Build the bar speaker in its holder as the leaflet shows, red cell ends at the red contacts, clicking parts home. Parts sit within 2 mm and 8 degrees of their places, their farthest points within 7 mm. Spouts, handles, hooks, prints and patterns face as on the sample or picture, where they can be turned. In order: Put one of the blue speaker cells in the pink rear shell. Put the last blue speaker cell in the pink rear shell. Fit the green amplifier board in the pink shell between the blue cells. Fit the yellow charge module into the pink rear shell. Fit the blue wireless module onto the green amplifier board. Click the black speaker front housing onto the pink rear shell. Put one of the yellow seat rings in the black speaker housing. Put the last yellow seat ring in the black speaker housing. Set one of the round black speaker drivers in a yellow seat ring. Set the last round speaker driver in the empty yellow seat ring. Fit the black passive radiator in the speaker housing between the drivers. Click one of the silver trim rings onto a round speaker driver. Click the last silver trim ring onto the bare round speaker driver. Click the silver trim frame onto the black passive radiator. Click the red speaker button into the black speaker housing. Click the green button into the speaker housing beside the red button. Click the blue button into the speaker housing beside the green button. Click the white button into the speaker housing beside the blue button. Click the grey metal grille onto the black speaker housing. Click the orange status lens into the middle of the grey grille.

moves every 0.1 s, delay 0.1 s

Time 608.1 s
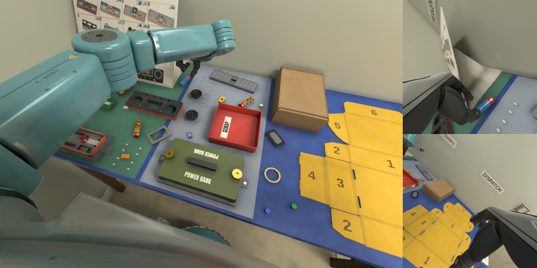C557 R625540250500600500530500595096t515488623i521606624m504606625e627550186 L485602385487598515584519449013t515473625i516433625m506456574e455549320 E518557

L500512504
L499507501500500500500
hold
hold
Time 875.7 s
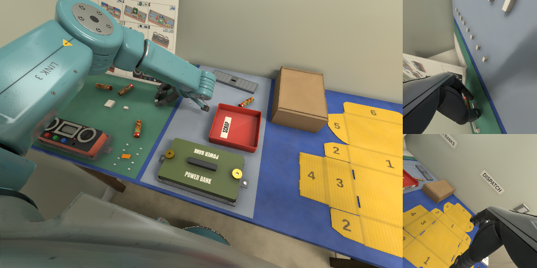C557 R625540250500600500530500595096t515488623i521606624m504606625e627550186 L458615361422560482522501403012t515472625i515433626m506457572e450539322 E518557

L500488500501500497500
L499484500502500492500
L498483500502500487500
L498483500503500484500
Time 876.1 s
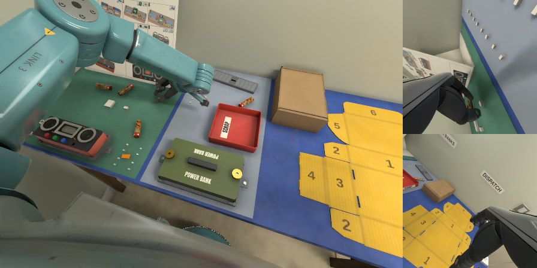C557 R625540250500600500530500595096t515488623i521606624m504606625e627550186 L458610361426566484522501403012t515472625i515433626m506457574e446535322 E518557

L498486500503500484500
L499489499503500487500
L499494499502499492500
hold
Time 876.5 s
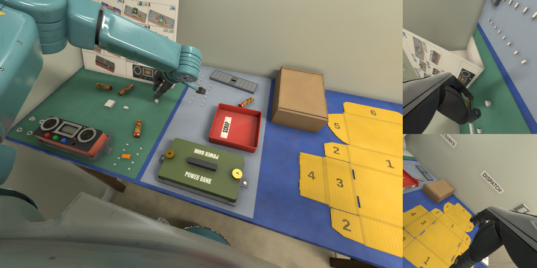C557 R625540250500600500530500595096t515488623i521606624m504606625e627550186 L458605361441580487522501403012t515472625i515433626m506457574e433529322 E518557

L500500501500500499500
Le502496500
hold
hold
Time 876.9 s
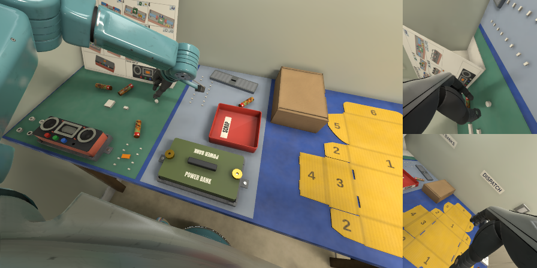C557 R625540250500600500530500595096t515488623i521606624m504606625e627550186 L458604361443581487523501403012t515472625i515433626m506457574e432527321 E518557

L500500499
Lt500504501i500495501
Lt500516502i499482502
Lt500530501i500470500
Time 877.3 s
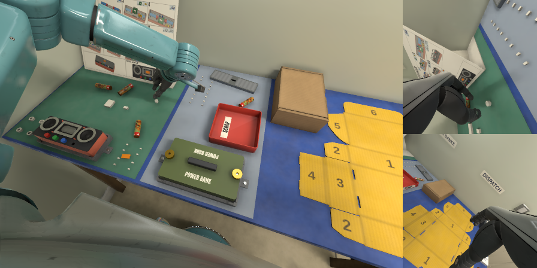C557 R625540250500600500530500595096t515488623i521606624m504606625e627550186 L458604360443581487523501403016t515474625i515430627m506457574e432527321 E518557

Lt500534498i500468497
Lt500525496
hold
hold
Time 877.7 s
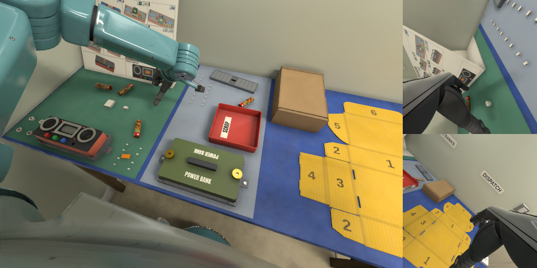C557 R625540250500600500530500595096t515488623i521606624m504606625e627550186 L458604360443581487523501403066t515509624i515398625m506457574e432527321 E518557

Li500497499
Lt500501500
hold
Lt500498501i500501500
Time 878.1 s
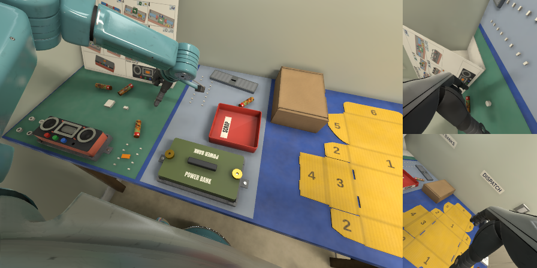C557 R625540250500600500530500595096t515488623i521606624m504606625e627550186 L458604360443581487523501403071t515512623i515395624m506457574e432527321 E518557

L500500500501500498500t500488502i500506502
L499499500502500495500t500489501i500511501
L497499499503500491500t500489500i500511500
L497499498504501488500t500492498i500509497
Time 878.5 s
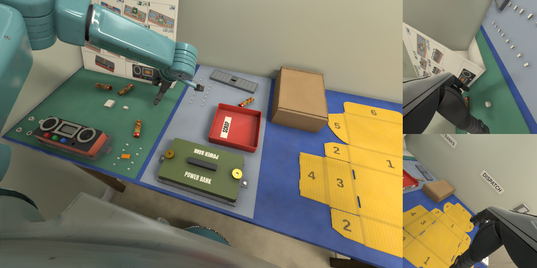C557 R625540250500600500530500595096t515488623i521606624m504606625e627550186 L458604360447584489523501403056t515502625i515405626m506457574e430526321 E518557

L496499498505501486500t500490492i500509490
L496499498505501485500t501487484i501512483
L496499498505500484500t501490484i501511485
L496500498506500483500t500491489i501510491
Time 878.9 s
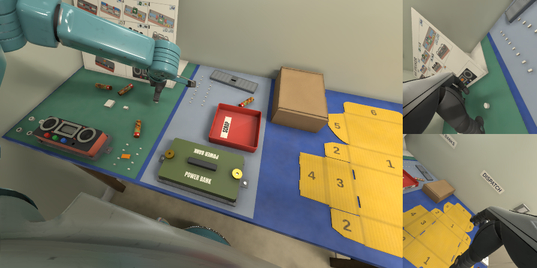C557 R625540250500600500530500595096t515488623i521606624m504606625e627550186 L457604360465594496522504402034t516487614i516420613m506457574e419526318 E518557

L496500498506501484500t501489496i501510498
L496500497505501485500t501490499i501511500
L497500498504501486500t501489499i500505500
L497501498504501488500i501505500
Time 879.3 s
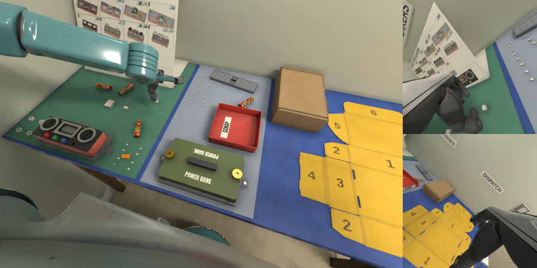C557 R625540250500600500530500595096t515488623i521606624m504606625e627550186 L457604359487599504522507403016t517476607i517433608m506457574e406528313 E518557

L497503498504500490500t499504499i500502499
L497505498503500492500t500505500
L498507499501500495500t500501500i500501500
L498509499
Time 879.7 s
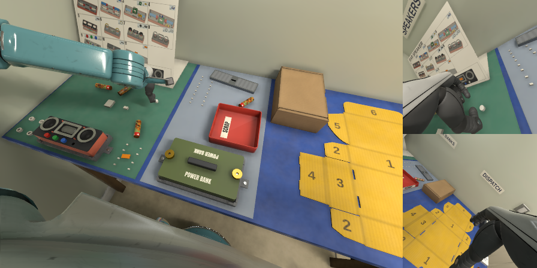C557 R625540250500600500530500595096t515488623i521606624m504606625e627550186 L456606359501600509523509403015t517476606i518435607m506457574e398531308 E518557

L499508499t500496500e498508499
Lt500499500i500501500
Lt501497499i501504498m500500499
Lt500498500i500501500m500500501
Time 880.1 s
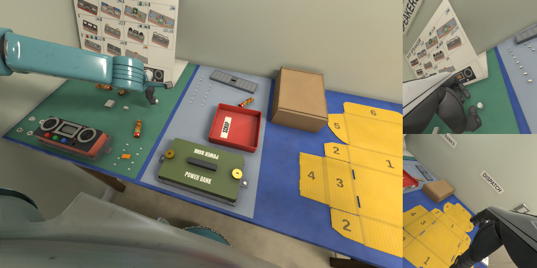C557 R625540250500600500530500595096t515488623i521606624m504606625e627550186 L456608358501600509523508403011t517472606i518436608m506457574e397534307 E518557

Li500502500m500499500
Li499498501m500500501
Li500499500
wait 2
L501506503
L502512505
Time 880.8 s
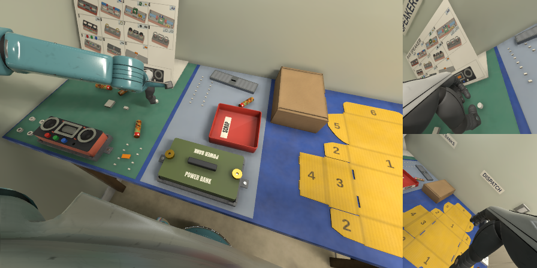C557 R625540250500600500530500595096t515488623i521606624m504606625e627550186 L456608358501600509523508403009t517470606i518436608m506457574e397534307 E518557

L501516505
L501516503
L501514501
L500511500
